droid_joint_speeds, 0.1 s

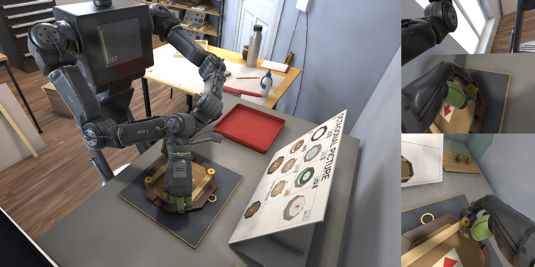R joints 41 3 -24 79 -16 -100 62, 597 -180 52, 0 1 -100, 68 -73 -1, 21, tips 15 28 124, 24 64 126, 6 64 126, -10 40 66, -21 39 60. L joints 64 8 -70 69 95 -83 -73, 436 -59 52, 0 0 -100, 61 80 0, 24, tips 15 -27 124, 23 -66 125, 6 -66 125, -10 -40 66, -21 -39 60. Torso joints 462. Base. Camera 876 -457 632, -50 59 -64, 75 67 4

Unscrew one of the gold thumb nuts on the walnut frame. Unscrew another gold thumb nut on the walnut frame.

[0.00, 0.00, 0.00, 0.01, 0.00, -0.01, 0.00, 0.84, 0.001, 0.021, 0.001, 0.001, 0.034, 0.002, 0.000, 0.000, 0.000, 0.000, 0.000, 0.000, 0.000, 0.000, 0.000, 0.00, 0.00, 0.00, 0.01, 0.00, 0.00, 0.01, 0.81, 0.001, -0.024, 0.001, 0.000, 0.015, 0.000, 0.000, 0.015, 0.000, 0.000, 0.000, 0.000, 0.000, 0.000, 0.000, 0.000, 0.000, 0.000, 0.00]
